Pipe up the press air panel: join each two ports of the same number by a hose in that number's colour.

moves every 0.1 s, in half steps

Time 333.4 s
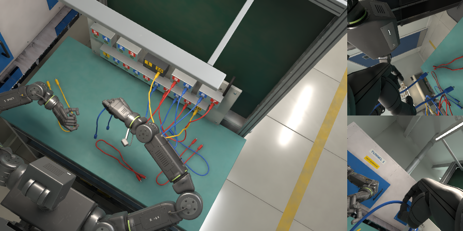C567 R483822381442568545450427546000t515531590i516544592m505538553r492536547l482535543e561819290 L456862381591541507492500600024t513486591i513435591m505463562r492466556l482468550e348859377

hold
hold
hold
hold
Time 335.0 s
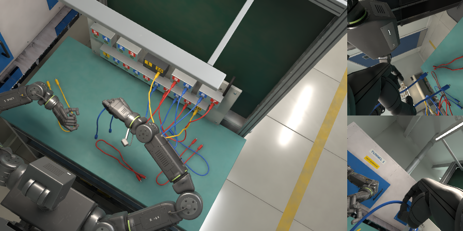C567 R483822381442568545450427546000t515531590i516544592m505538553r492536547l482535543e561819290 L456862381591541507492500600024t513486591i513435591m505463562r492466556l482468550e348859377

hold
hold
R502498494
R511498481500504500500
R524498462500508500500
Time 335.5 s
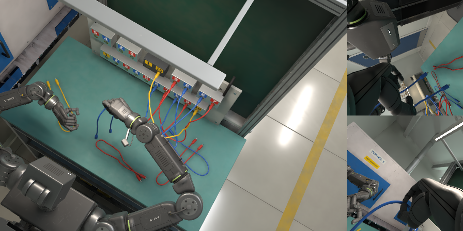C567 R484822380442568545450427546000t515531590i516544592m505538553r492536547l482535543e562819289 L456862381591541507492500600024t513486591i513435591m505463562r492466556l482468550e348859377

R540498440500512500500
R554498420500516500500
R566498406500520500500
R572498399500522500500
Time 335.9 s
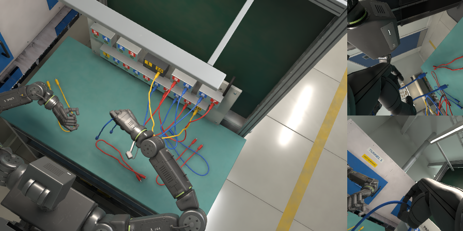C567 R492822369447568551454427550000t515531590i516544592m505538553r492536547l482535543e564819273 L456862381591540507492500600024t513486591i513435591m505463562r492466556l482468550e348859377

R576498394498522499500
R575500393498522499500
R569500399498522499500
R562500411498520499500
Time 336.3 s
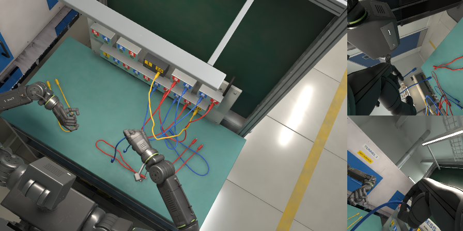C567 R505822351454568558462426556000t515531590i516544592m505538553r492536547l482535543e563827248 L456862381591540507492500600024t513486591i513435591m505463562r492466556l482468550e348859377

R548500431498516499500
R537500450498510499500
R520500470
hold
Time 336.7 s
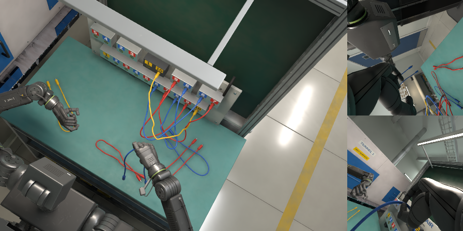C567 R513822342459568561466427559000t515531590i516544592m505538553r492536547l482535543e560838237 L456862381591541507492500600024t513486591i513435591m505463562r492466556l482468550e348859377

Rt501511494i502489492
Rt501507497i502492495
hold
hold
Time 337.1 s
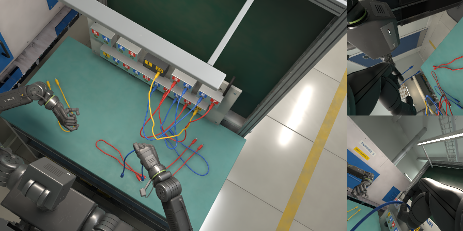C567 R513822341459568560465427559000t515530590i516544592m505538553r492536547l482535543e560838237 L456862381591541507492500600024t513486591i513435591m505463562r492466556l482468550e348859377

hold
R498498499
R498496499
hold
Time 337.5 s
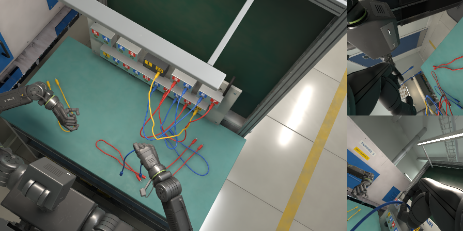C567 R513822341459568560465427559000t515530590i516544592m505538553r492536547l482535543e560838237 L456862381591541507492500600024t513486591i513435591m505463562r492466556l482468550e348859377

hold
hold
hold
hold
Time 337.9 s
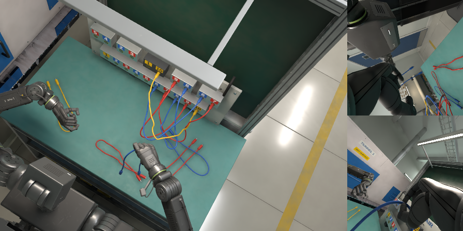C567 R513822341459568560465427559000t515530590i516544592m505538553r492536547l482535543e560838237 L456862381591541507492500600024t513486591i513435591m505463562r492466556l482468550e348859377

hold
hold
hold
hold
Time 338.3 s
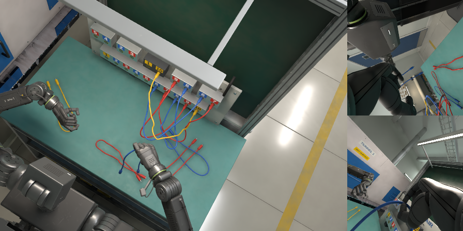C567 R513822341459568560465427559000t515530590i516544592m505538553r492536547l482535543e560838237 L456862381591541507492500600024t513486591i513435591m505463562r492466556l482468550e348859377

hold
hold
hold
hold
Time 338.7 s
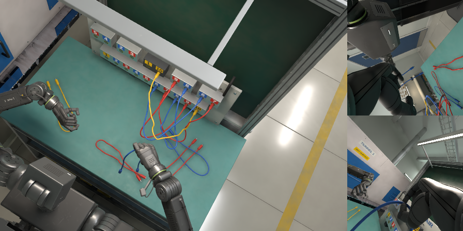C567 R513822341459568560465427559000t515530590i516544592m505538553r492536547l482535543e560838237 L456862381591541507492500600024t513486591i513435591m505463562r492466556l482468550e348859377

hold
hold
hold
hold
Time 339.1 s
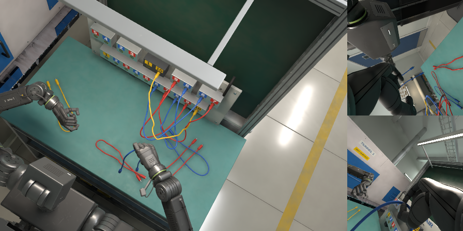C567 R513822341459568560465427559000t515530590i516544592m505538553r492536547l482535543e560838237 L456862381591541507492500600024t513486591i513435591m505463562r492466556l482468550e348859377

R500500497500502500500
R503500497
R507500495500504500500
R511498496500506500500
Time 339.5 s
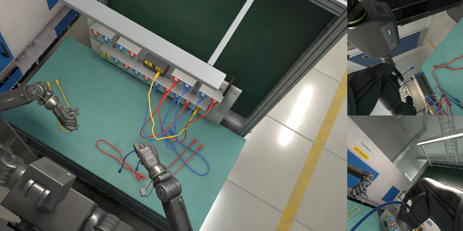C567 R513822341460568561466427559000t515530590i516544592m505538553r492536547l482535543e560838236 L456862381591541507492500600024t513486591i513435591m505463562r492466556l482468550e348859377

R515498494500506500500
R515500494500506500500e500520497 Le503500500
R515500494500506500500e498522499
R514500496500506500500e502526504 Le502502501
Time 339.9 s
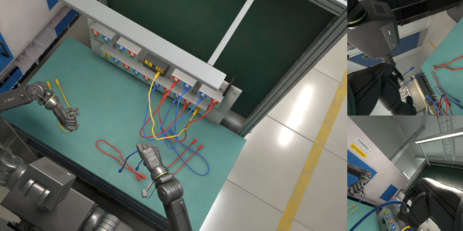C567 R516822340462568562468427561000t515530590i516544592m505538553r492536547l482535543e560841236 L456862381591541507492500600024t513486591i513435591m505463562r492466556l482468550e348859377

R511500499e504524508 Le502502501
R506498502e507518511
R499498504e507510514
R494498508e509506518
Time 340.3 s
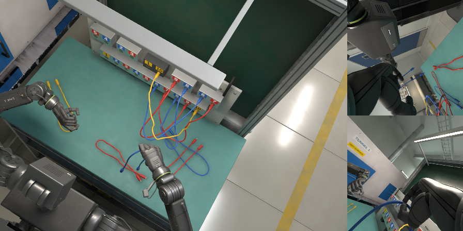C567 R518822341463568563470427561000t515530590i516544592m505538553r492536547l482535543e561845237 L456862381591541507492500600024t513486591i513435591m505463562r492466556l482468550e348860377

R491498508500498500500e509504518
R486498507500496500500e511514527
R482498509500494500500e515528538
R473498514500492500500e518538562
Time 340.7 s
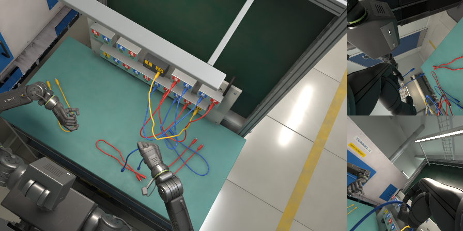C567 R516822343462568562469427561000t515530590i516544592m505538553r492536547l482535543e562847242 L456862381591541507492500600024t513486591i513435591m505463562r492466556l482468550e348859377

R465498520500490500500e519532571
R458496522501490498500e517520567
R458496519501490498500e513504553
R462498515500492500500e510498537
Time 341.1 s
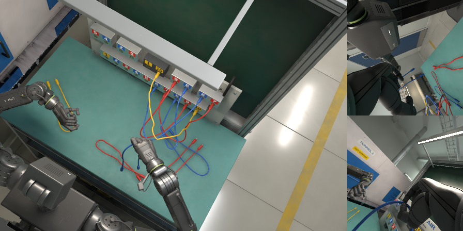C567 R510822347458568560465427559000t515530590i516544592m505538553r492536547l482535543e565851253 L456862381591541507492500600024t513486591i513435591m505463562r492466556l482468550e348859377

R468500510500492500500e507490526
R479500506
R487498502
hold
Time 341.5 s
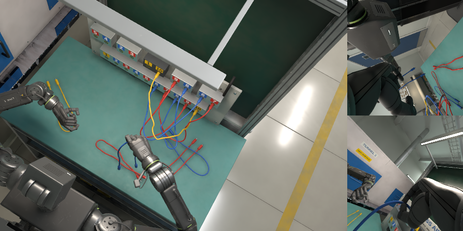C567 R505822348456568558463427558000t515530590i516544592m505538553r492536547l482535543e566849257 L456862381591541507492500600024t513486591i513435591m505463562r492466556l482468550e348859377

hold
hold
hold
R497498500
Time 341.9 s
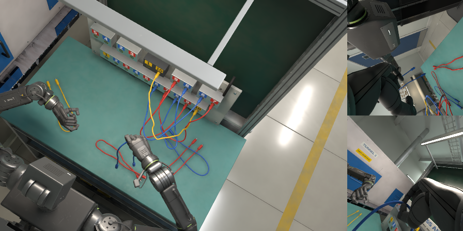C567 R505822348456568558463427557000t515530590i516544592m505538553r492536547l482535543e566850257 L456862381591541507492500600024t513486591i513435591m505463562r492466556l482468550e348859377

R488498514502496501500
R477498533502492501500
R458500559500486500500
R446500580500482500500
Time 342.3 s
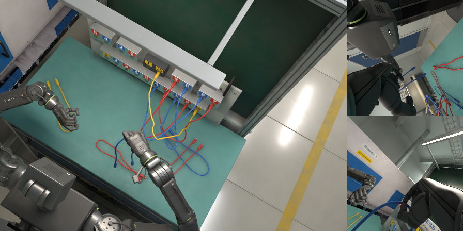C567 R502822353454568557461427556000t515530590i516544592m505538553r492536547l482535543e567852266 L456862381591541508492500600024t513486591i513435591m505463562r492466556l482468550e348859377

R435500592500478500500t501508496
R432498597500478500500t501510495i502490493
R433498595500478500500t501511494i502489492
R437498588500480500500t501513493i502487491e460502618
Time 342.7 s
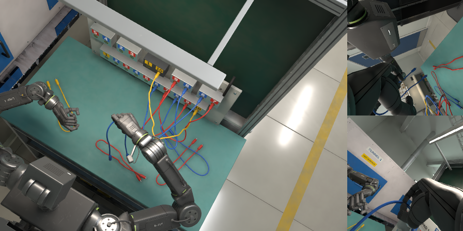C567 R491822370446568549454427551000t515530590i516544592m505538553r492536547l482535543e563855292 L456862381591541507492500600024t513486591i513435591m505463562r492466556l482468550e348859377

R449498572503484500500t502514492i503486490
R461498553503488500500t502516491i503485489
R478498529
R491500511
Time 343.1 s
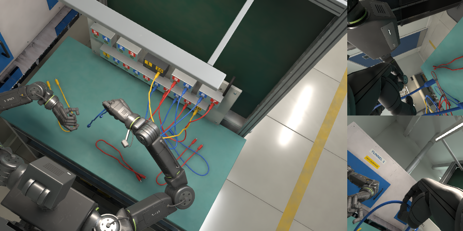C567 R483822380442568545449427546000t515531590i516544592m505538553r492536547l482535543e557855305 L456862381591541507492500600024t513486591i513435591m505463562r492466556l482468550e348859377

Rt501514493i503487491
Rt501509496i502491494
Rt501507497i502492495
hold
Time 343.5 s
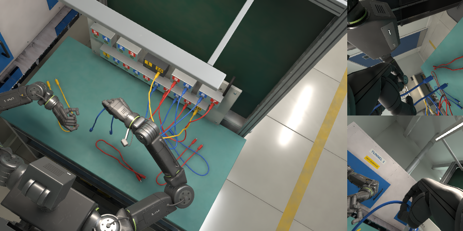C567 R483822381442568545449427546000t515530590i516544592m505538553r492536547l482535543e557855306 L456862381591541507492500600024t513486591i513435591m505463562r492466556l482468550e348859377

hold
hold
R503498497
hold
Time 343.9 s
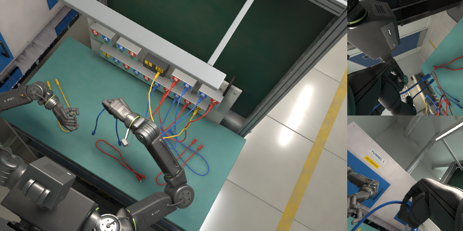C567 R483822381442568545449427546000t515530590i516544592m505538553r492536547l482535543e557855306 L456862381591541507492500600024t513486591i513435591m505463562r492466556l482468550e348859377

hold
hold
hold
hold
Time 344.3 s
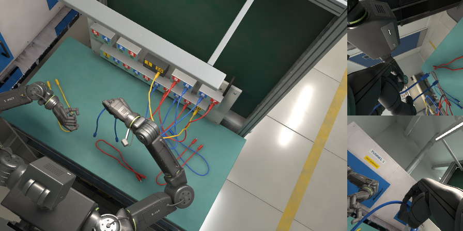C567 R483822381442568545450427546000t515530590i516544592m505538553r492536547l482535543e557855306 L456862381591541507492500600024t513486591i513435591m505463562r492466556l482468550e348859377

hold
hold
hold
hold
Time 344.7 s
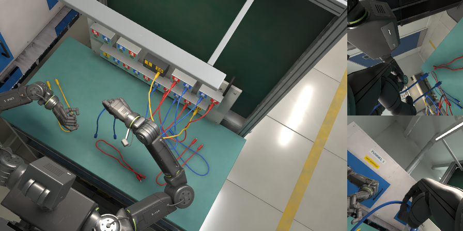C567 R483822381442568545450427546000t515530590i516544592m505538553r492536547l482535543e557855306 L456862381591541507492500600024t513486591i513435591m505463562r492466556l482468550e348859377

hold
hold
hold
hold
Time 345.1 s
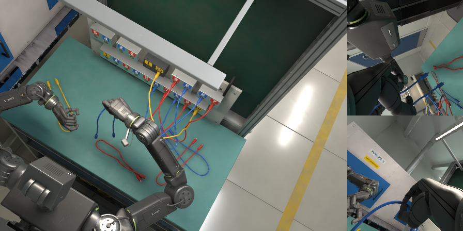C567 R483822381442568545450427546000t515530590i516544592m505538553r492536547l482535543e557855306 L456862381591541507492500600024t513486591i513435591m505463562r492466556l482468550e348859377

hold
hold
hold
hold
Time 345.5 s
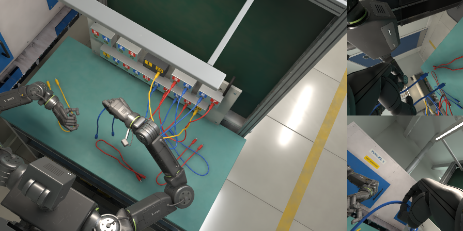C567 R483822381442568545450427546000t515530590i516544592m505538553r492536547l482535543e557855306 L456862381591541507492500600024t513486591i513435591m505463562r492466556l482468550e348859377

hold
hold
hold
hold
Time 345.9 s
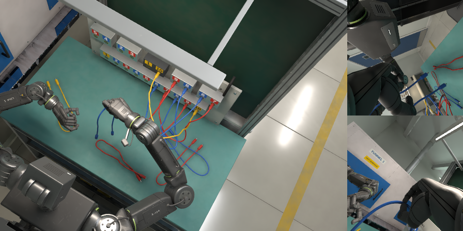C567 R483822381442568545450427546000t515530590i516544592m505538553r492536547l482535543e557855306 L456862381591541507492500600024t513486591i513435591m505463562r492466556l482468550e348859377

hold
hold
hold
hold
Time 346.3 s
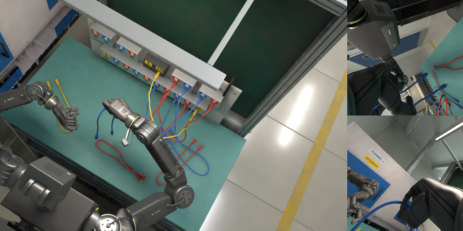C567 R483822381442568545450427546000t515530590i516544592m505538553r492536547l482535543e557855306 L456862381591541507492500600024t513486591i513435591m505463562r492466556l482468550e348859377

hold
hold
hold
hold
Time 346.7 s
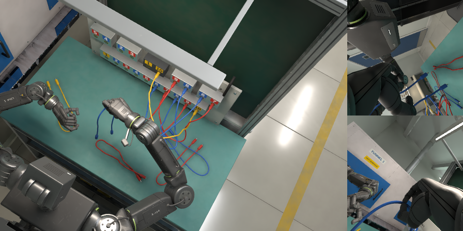C567 R483822381442568545450427546000t515530590i516544592m505538553r492536547l482535543e557855306 L456862381591541507492500600024t513486591i513435591m505463562r492466556l482468550e348859377

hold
L518516497503504500500t500498500i500502500
L537536497507510498500t501496500i501505501
L559560498511518499500t501496500
L572572501513522498500i501505500
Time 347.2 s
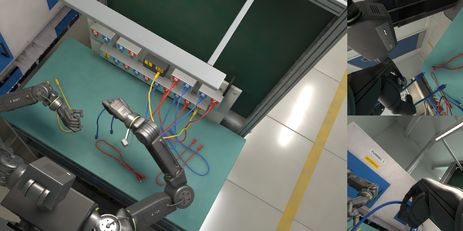C567 R483822381442568545449427546000t515530590i516544592m505538553r492536547l482535543e557855306 L461867381592540504497498600019t514483591i514439592m505463562r492466556l482468550e354865380

L579580499514522499500t500498500
L581580497513522498500
L569568495513520498500t500501500
L555554497510516498500t500498499i500505499m500500499r500500499l500499499
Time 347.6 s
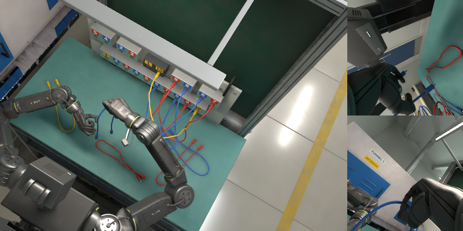C567 R484822381442568545449427546000t515530590i516544592m505538553r492536547l482535543e557855306 L474881381592538494510490599016t514481591i515442591m505463562r492466556l482468550e369875384

L531532497t500499500i499500500m500501500r500501500l500499500
L515516497504504501500t500496499i500503499m500500499
Lt500499500i499498500m500500501l500500501
Li500499500
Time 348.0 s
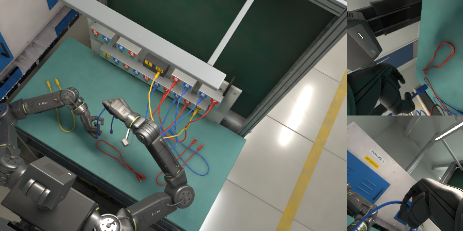C567 R484822381442568545450427546000t515530590i516544592m505538553r492536547l482535543e557855306 L479885381592538491515487598012t514478590i514444591m505464562r492467556l482467550e375878385

L498498499
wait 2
L498498499
L498496499
hold
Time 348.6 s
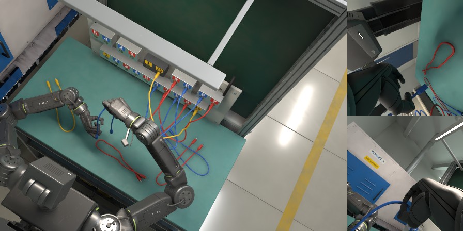C567 R484822381442568545450427546000t515530590i516544592m505538553r492536547l482535543e557855306 L478885381592538491515487598013t514479590i514443591m505463563r492467556l482467550e375877385

hold
hold
L514510499
L528518498502500501500
L542520496
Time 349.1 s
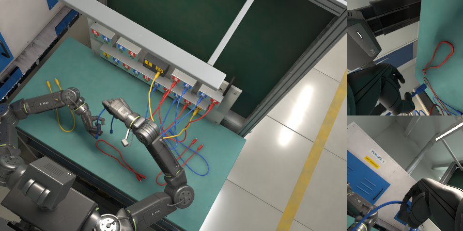C567 R483822381442568545449427546000t515530590i516544592m505538553r492536547l482535543e557855306 L480886381592539491515487598013t514479590i514443591m505463563r492467556l482467550e376878386

L545516493
L543508492
L538502493
L525500495
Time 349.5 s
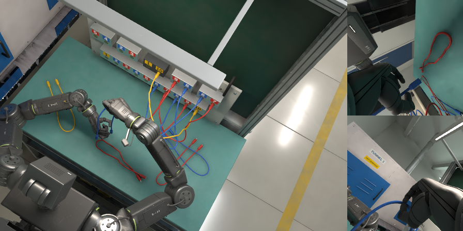C567 R484822381442568545450427546000t515530590i516544592m505538553r492536547l482535543e557855306 L488888380592539491515487598013t514479590i514443591m505463563r492467556l482467550e383880387

L511500496
hold
hold
Lt501498500i500502500
Lt501495500i501504500
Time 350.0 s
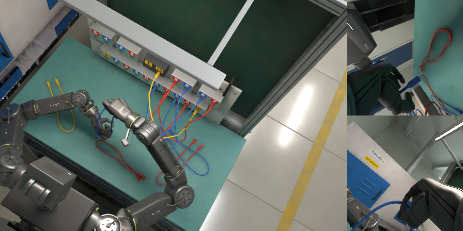C567 R484822381442568545450427546000t515530590i516544592m505538553r492536547l482535543e557855306 L489889380592539492515487598012t514478590i514443591m505463563r492467556l482467550e385880387

hold
Li500504500
Li500504500
Lt500499500i500504500
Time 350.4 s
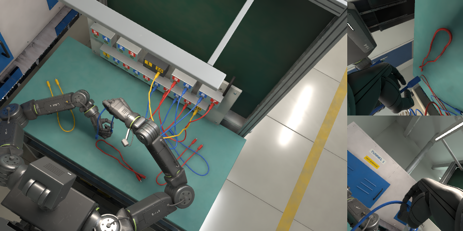C567 R484822381442568545450427546000t515530590i516544592m505538553r492536547l482535543e557855306 L489889380592539492515487598005t515474590i515448591m505463563r492467556l482467550e385880387

Lt500498500i501504500
Lt500498500i501504500
Lt500497500i501504500
Lt500497500i500504500
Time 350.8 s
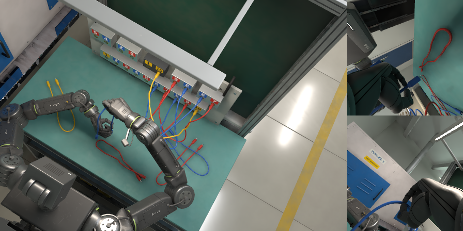C567 R484822381442568545450427546000t515530590i516544592m505538553r492536547l482535543e557855306 L489889380592539492515487598000t515471590i516453591m505463563r492467556l482467550e385880387

Lt500497500i500504500
Lt500496500i500504500
Lt500496500i501505500
Lt500495500i501505499
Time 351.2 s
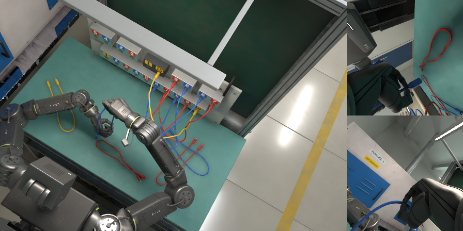C567 R484822381442568545450427546000t515530590i516544592m505538553r492536547l482535543e557855306 L489889380592539492515487598000t515470592i516455593m505463563r492467556l482467550e385880387

Lt501495497i501505497m500500499
Lt502486491i502513490m500500498r500499498l500500498
Lt503479485i504519484m500500497r500500497
Lt504477483i505521482m500500497
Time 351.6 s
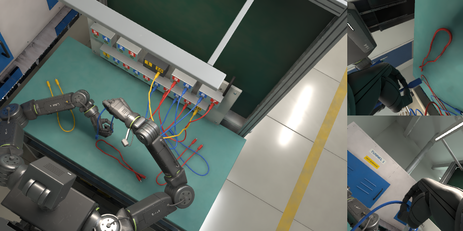C567 R484822381442568545450427546000t515530590i516544592m505538553r492536547l482535543e557855306 L489889380592539492515487598000t515469591i516456592m505463560r492466553l482467548e385880387

Lm500500497r500500498l501500498
Lt503479486i504519485m500500497r500500498
Lt503480487r500500498l501500498
Lm500500497r500500498l500500498
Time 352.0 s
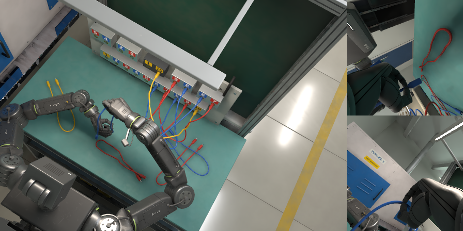C567 R484822381442568545450427546000t515530590i516544592m505538553r492536547l482535543e557855306 L489889380592539492515487598000t515469591i516455592m505463557r492467551l483467546e385880387

Lr500500498
Lt502484490i503515489m500500498r500500498l500500498
Lt501488494i502511493m500500498r500500498
Lm500500498l500499498
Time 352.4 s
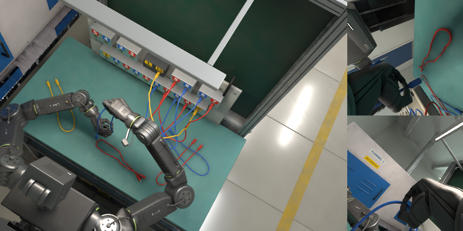C567 R484822381442568545450427546000t515530590i516544592m505538553r492536547l482535543e557855306 L489889380592539492515487598000t515469591i516455592m505463554r492467549l482467544e385880387

Lr499499499
L500500497m500499499
Lm500499499r500499499l500499499
Lr500499499
hold
Lr500499499
Lr500499500
R500504500 L500498506508500499500
R500514506 L505498522523504498500
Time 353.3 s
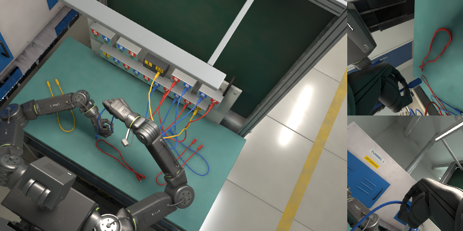C567 R484822381442568545450427546000t515530590i516544592m505538553r492536547l482535543e557855306 L489889380592539492515486598000t515469591i516455592m505462553r492465547l482465543e385880387

R503526515 L511500543544508498500
R505538525 L514502564564514496500e522450529
R507548532 L518504578576516496500e523442532
R507554535 L519504586583518494500
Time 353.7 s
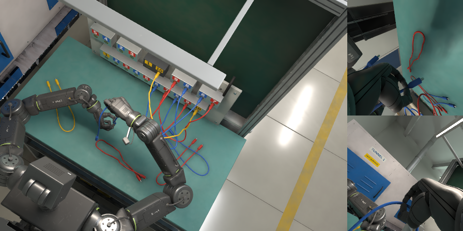C567 R485828385442568545450427546000t515530590i516544592m505538553r492536547l482535543e556859306 L492889390592538498520456587000t515469591i516455592m505462553r492465547l482465543e388874391

R506556536t501508496 L519504586585518496500t501487493i502513492
R506556536t501510495i502490493 L519502586586518494500t502485491i503514490
R506556536t501511494i502489492 L519504589586516494500t502483489i503516488
R507556538t502513493i503487491 L522504592586516494500t503481487i504518486
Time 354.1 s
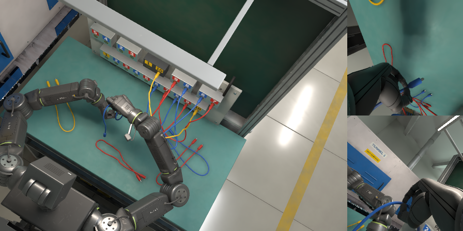C567 R486838392442568545450427546000t515530590i516544592m505538553r492536547l482535543e553865308 L496890406594534506526419552000t515469591i516455592m505462553r492465547l482465543e391868394

R507556538t502514492i503486490 L527506598583516494500t503479485i504519484
R507558538t502516491i503485489 L533508604579516493500t503477484i505521482
R507556535 L540510604568514494500
R507552535 L544510600552510497500
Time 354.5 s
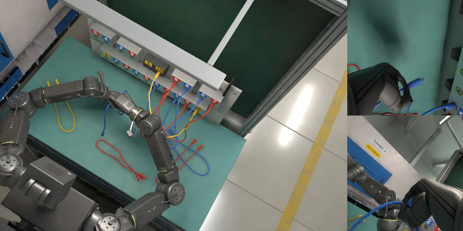C567 R487848398442568545450427546000t515531590i516544592m505538553r492536547l482535543e550871309 L501891424596526510525404508000t515469591i516455592m505462553r492465547l482465543e396866395

R507544529 L546510588538506498500
R505534522t501513492i503487490 L542510574528504498500
R502522513t501512494i503488492e492506506 L530508554520502498500i505521483
R500512506t501508496i502492495e497500503 L517504530
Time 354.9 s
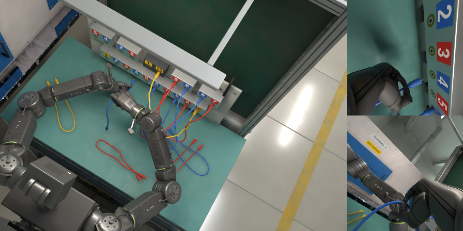C567 R488855403442568545450427546000t515531590i516544592m505538553r492536547l482535543e547874311 L509893438597523511524404488000t515469591i516455592m505462553r492465547l482465543e406865395

hold
Rt501507496
hold
hold
